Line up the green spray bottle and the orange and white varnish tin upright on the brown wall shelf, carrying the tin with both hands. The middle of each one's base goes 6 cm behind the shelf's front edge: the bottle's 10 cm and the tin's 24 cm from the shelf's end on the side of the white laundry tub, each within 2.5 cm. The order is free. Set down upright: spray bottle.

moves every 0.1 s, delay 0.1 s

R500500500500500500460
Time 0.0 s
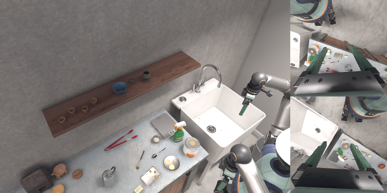C547 R639723437500600500452500412080e704695446 L585722334500600500452499412080e610695277

R499503504501498501460 L496504499501500501500
R498507511502495503460e501510515 L489509496502499503500
R497511517502492505460e503515522 L482514494504498506500
R496513522503490505460e506515520 L478517495506497507500
R495515525505487506460e509515517 L476520496507496507500
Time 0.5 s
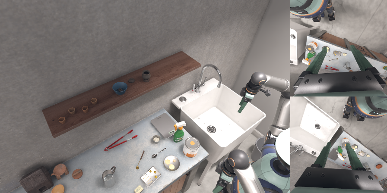C547 R638726442494600502460500408046e705698451 L579727333493600504454500411080e609698273

R493517527505485508460e513516516 L473522496509496507500
R492518529506485508467 L473522498511496507500
R492518529507484508500 L475522500512495506500
R492517528507484508500 L478521502513495505500
R492516528507484508500 L480520504514495504500
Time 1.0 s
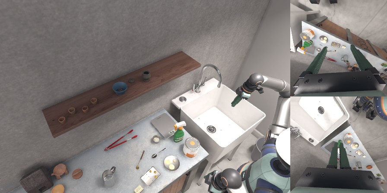C547 R634735457479597509487506401001e710708460 L565739331481596521461512409080e606708261

R492516526508484508500 L483518506514495502500
R492515524508484507500 L485516507515495500500
R492514524509484507500 L488515508516495499500
R492514523509485507500 L490514509516495498500
R492514521509485507500 L493513510515495496500
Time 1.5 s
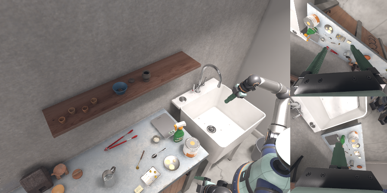C547 R630744471462591514515521403000e716721468 L557748335476586545469537413080e602724251

R492513520510485507500 L496512511515496495500
R492513519511485507500 L497512510516496493500
R492512518511485506500 L499511510516496492500
R492512517511486506500 L501510511515495491500
R492512516512486506500 L502509511515495489500
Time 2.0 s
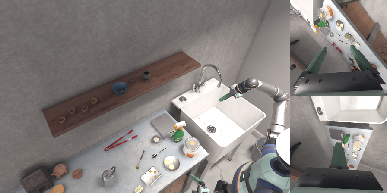C547 R626750481446582517537542417000e720735473 L555755341480572567481564425080e599741246

R493512515512486506500 L504508511515496488500
R493511513512487505500 L505508510514497488500
R493511511513488505500 L506508511514497487500
R493511510514488505500 L505507511513496486500
R493510509514489505500 L506507510512496485500
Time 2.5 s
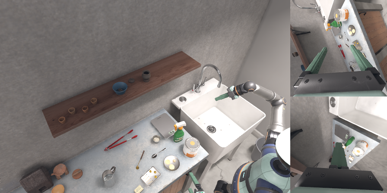C547 R622757488433572520549563440000e723749475 L558759347489555583503584445080e598758244

R493511508514489504500 L507507511512497485500
R494511507514490504500 L506506511512497485500
R494511506514490504500 L506507512511496485500e504518501
R494511504514491503500 L506507512510496485500
R494511503515491503500 L505507513510497484500
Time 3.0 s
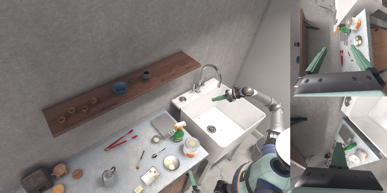C547 R618763492423560523553579469000e725762475 L561763354496537593531589466080e599771245

R494511502516492503500 L504507514510497484500
R494512501517493502500e505518494 L504509515510496484500
R494513500517493502500e506515493 L504510515509495483500
R494513498517493502500e504515493 L503510516509495483500
R494514497517494501500e504516493 L502511518509495484500
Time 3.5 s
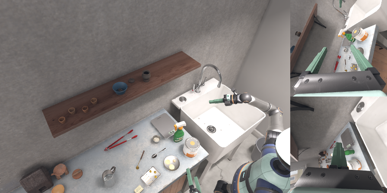C547 R615769492417548528551586503000e728773472 L563767362498520598559579485080e601778246

R494516495518495500500 L502512520509495484500
R494517493519496499500 L501514521509494484500
R493518492519496499500 L500515522509493484500
R493518491519497498500 L498516523509493485500
R494519489518498498500 L497518524508492486500
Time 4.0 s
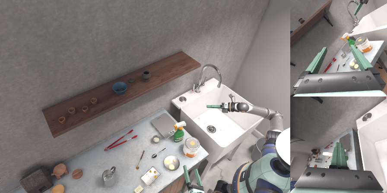C547 R611778489414537535549579537000e730780468 L564774373491504599580559505080e599782248

R494518488517498498500 L497519523507492487500
R494516489515499497500 L499516520507493489500
R495514489513500497500 L498516517506493491500
R495517487514500496500 L496519518506492491500
R494521484517500495500e488515500 L495524522507490490500
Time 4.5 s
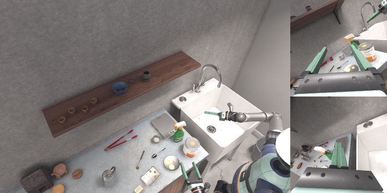C547 R608788482415530543552563559000e729783467 L563783385477493597589539524080e591784255

R493523481518501494500e483528496 L496528525507488489500
R493525477518502493500e479538491 L496531526507487489500
R493528475517502492500 L497532525507486490500
R493530473517503491500 L497533524507486491500
R493529473516503491500 L498532522507485493500
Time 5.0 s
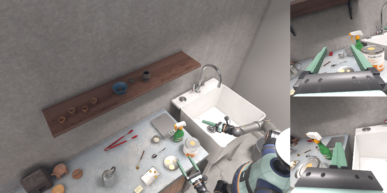C547 R605801471420524554559533573000e720798464 L561798399454486588586517548080e589802272

R493528472514503491500 L499533519507485493500
R495525475512503491500 L500530516506486494500
R496522478510503492500 L500525512504488496500
R496518482508502494500 L501521509503490497500
R497514485506502495500 L502517506503492498500
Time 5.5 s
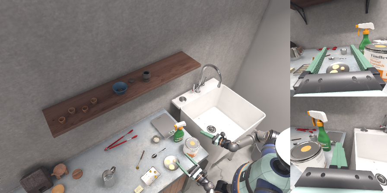C547 R602815457426521564567506574000e709816451 L560813408432483572572503569080e601820292

R498509490503501497500 L501510504502495498500
R499504495501500499500 L501505502500498499500
L500501500
hold
hold
R498506501 L500504503
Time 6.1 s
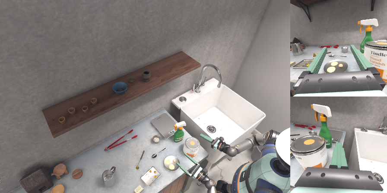C547 R602818454428521566568500574000e707820446 L560817409428483567568500573080e605824297

R494515500 L501512508
R490521498500500499500 L503517512
R488522497 L505518514
R487519495 L507516515
R487514493 L508512514
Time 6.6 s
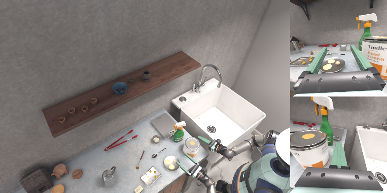C547 R598826453428521566568500573000e705821444 L562823414428483567568500573080e607825302

R489509493 L508508512
R492505493 L507504509
R495502495 L504501506
L502501502
hold
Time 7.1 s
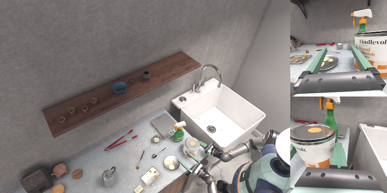C547 R593831450428521566568500574000e700824440 L565827420428483567568500573080e609826308

L500500500
hold
R499500499 L500500501
R497500497 L503500503
R496500495 L504500505
R494500494 L505500505
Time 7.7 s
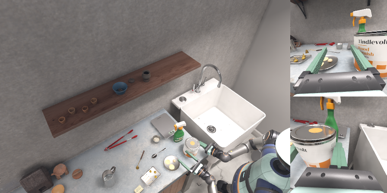C547 R593831450428521567568500573000e699824440 L566827420428483567568500573080e609826309

R494500494 L505500506
hold
hold
R495500493
R494500493 L505500506
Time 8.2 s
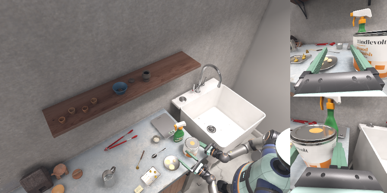C547 R592831450430521568569499572000e698825439 L566827421427483566567500574078e610826310

R494499492 L506499507
R493498492 L507498507
R493496492 L507496507
R494492492 L508492507
R495488492 L509488508
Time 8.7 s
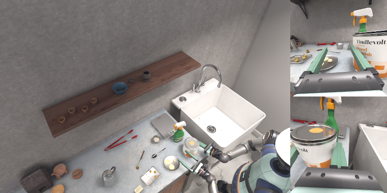C547 R592830449430522568569499572000e698825439 L565827421426483565566501575077e610827310

R495485492 L510485508
R495486492 L510486508
L510490507
R495494491 L510494507
hold
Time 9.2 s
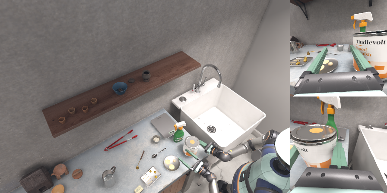C547 R592826449430522568570499572000e697825439 L565823421426484565566501575077e610827310

hold
R494495492
R494491492e497495499 L510491507e501495503
R495484492e498488499 L510484508e501487503
R495476491e498482499 L511476508e501481503
R495471491e497480499 L510471507e500479503
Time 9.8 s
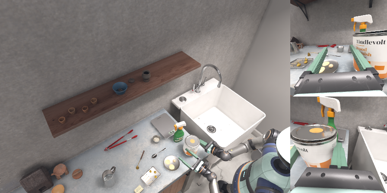C547 R592822449430522568570498572000e696823439 L565819421426483565566501575077e610824310

R495471492e497480499 L510471507e500479503
R495473492e497480499 L510473508e500480503
R495476492e497480499 L510476508e501480503
R494476491e497480499 L510476507e501479503
R494476491e497479499 L510476507e501479503
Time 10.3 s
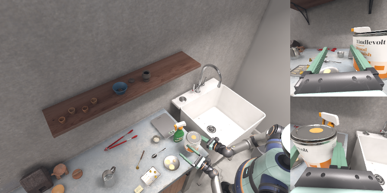C547 R592810449430522568570499572000e696812439 L565806421426483565566501575077e610813310

R495476491e498479499 L510476507e500479503
R495479492e499480499 L510478508e500479503
R495484492e500482499 L510484508e501482504
Le501491504
hold
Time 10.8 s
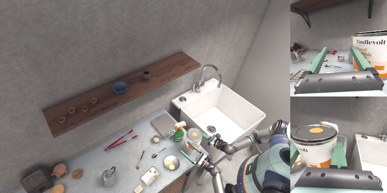C547 R592801449430522568570499572000e696800439 L565797421426483565566500575077e610802310

hold
L510495507
hold
R494493492 L510493508
R492486492 L508486509501503500500
R490477493 L507477509
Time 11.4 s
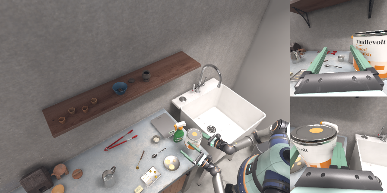C547 R592800450430522568570498572000e696800439 L565797421426484565566501576077e610802310

R489469493 L505468510
R488462494500496502500 L504462511501503500500
R487456495500495502500 L503455512
R486452496 L502451512
R485450495499495501500 L502449511501503501500
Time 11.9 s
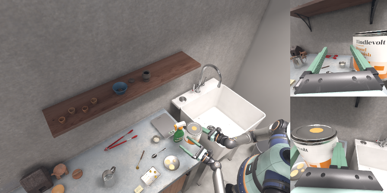C547 R588783451430522568569499572000e689799440 L562780422425484564564500576077e608801312

R485449495 L502449511502502501500
R486449495500495502500 L502449511
R486449495500495502500 L502449511501503500500
R485449495500495502500 L501448511
R485449495500495502500 L501448511501503501500
